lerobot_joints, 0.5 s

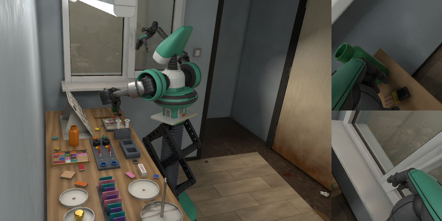R joints 108 44 -56 93 74 -108 42, 501 -202 522, 0 0 -100, 100 -1 0, 96, tips 15 -12 123, 21 106 124, 4 106 125, -13 107 122, -28 104 102. L joints 68 29 -85 84 60 -44 15, 537 0 42, -1 0 -100, -70 71 0, 30, tips 16 -16 125, 15 -78 126, 6 -43 74, -10 -41 66, -22 -39 59. Torso joints 299. Base. Camera -1104 1510 933, 57 -74 -36, -77 -63 9
{"right_j1.pos": 108.3, "right_j2.pos": 43.5, "right_j3.pos": -56.4, "right_j4.pos": 92.7, "right_j5.pos": 73.6, "right_j6.pos": -107.9, "right_j7.pos": 42.0, "right_grip.pos": 100, "right_thumb_x.pos": 15.0, "right_thumb_y.pos": -12.1, "right_thumb_z.pos": 123.1, "right_index_x.pos": 21.1, "right_index_y.pos": 105.7, "right_index_z.pos": 124.2, "right_middle_x.pos": 4.0, "right_middle_y.pos": 106.3, "right_middle_z.pos": 125.3, "right_ring_x.pos": -12.5, "right_ring_y.pos": 106.7, "right_ring_z.pos": 121.6, "right_little_x.pos": -28.1, "right_little_y.pos": 104.4, "right_little_z.pos": 102.2, "left_j1.pos": 68.2, "left_j2.pos": 29.0, "left_j3.pos": -85.0, "left_j4.pos": 84.4, "left_j5.pos": 59.5, "left_j6.pos": -44.2, "left_j7.pos": 15.2, "left_grip.pos": 31, "left_thumb_x.pos": 15.6, "left_thumb_y.pos": -15.6, "left_thumb_z.pos": 124.6, "left_index_x.pos": 15.1, "left_index_y.pos": -77.8, "left_index_z.pos": 125.9, "left_middle_x.pos": 6.1, "left_middle_y.pos": -43.4, "left_middle_z.pos": 73.7, "left_ring_x.pos": -9.7, "left_ring_y.pos": -40.7, "left_ring_z.pos": 66.4, "left_little_x.pos": -21.7, "left_little_y.pos": -39.1, "left_little_z.pos": 59.1, "t1.pos": 298.5, "forward.pos": 0.0, "left.pos": 0.0, "turn_left.pos": 0.0}

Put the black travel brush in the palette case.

{"right_j1.pos": 108.3, "right_j2.pos": 43.5, "right_j3.pos": -56.3, "right_j4.pos": 92.7, "right_j5.pos": 73.6, "right_j6.pos": -107.9, "right_j7.pos": 42.1, "right_grip.pos": 100, "right_thumb_x.pos": 14.9, "right_thumb_y.pos": -12.0, "right_thumb_z.pos": 123.1, "right_index_x.pos": 21.1, "right_index_y.pos": 105.6, "right_index_z.pos": 124.3, "right_middle_x.pos": 3.9, "right_middle_y.pos": 106.3, "right_middle_z.pos": 125.3, "right_ring_x.pos": -12.6, "right_ring_y.pos": 106.7, "right_ring_z.pos": 121.6, "right_little_x.pos": -28.2, "right_little_y.pos": 104.3, "right_little_z.pos": 102.2, "left_j1.pos": 66.9, "left_j2.pos": 28.0, "left_j3.pos": -85.6, "left_j4.pos": 81.3, "left_j5.pos": 62.3, "left_j6.pos": -41.7, "left_j7.pos": 9.0, "left_grip.pos": 22, "left_thumb_x.pos": 14.6, "left_thumb_y.pos": -21.4, "left_thumb_z.pos": 124.6, "left_index_x.pos": 15.1, "left_index_y.pos": -69.7, "left_index_z.pos": 125.9, "left_middle_x.pos": 5.9, "left_middle_y.pos": -43.0, "left_middle_z.pos": 72.9, "left_ring_x.pos": -9.7, "left_ring_y.pos": -40.7, "left_ring_z.pos": 66.4, "left_little_x.pos": -21.5, "left_little_y.pos": -39.1, "left_little_z.pos": 59.3, "t1.pos": 298.5, "forward.pos": -0.1, "left.pos": 0.0, "turn_left.pos": 0.0}
